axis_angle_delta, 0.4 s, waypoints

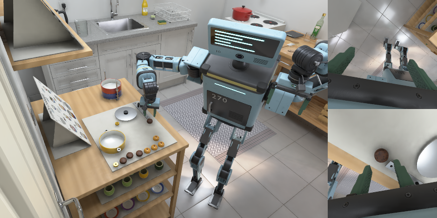R 337 -382 75, -12 -7 -99, 46 -89 0, 46. L 341 266 435, 0 0 -100, 0 -100 0, 110. Base. Camera 1240 226 970, -69 -39 -62, -53 84 6

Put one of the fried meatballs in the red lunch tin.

right position: -0.1 0.0 -5.1; rotation: 0.83 -0.31 0.46 0.1
left position: 0.0 0.0 0.0
base: 0.0 0.0 0.0
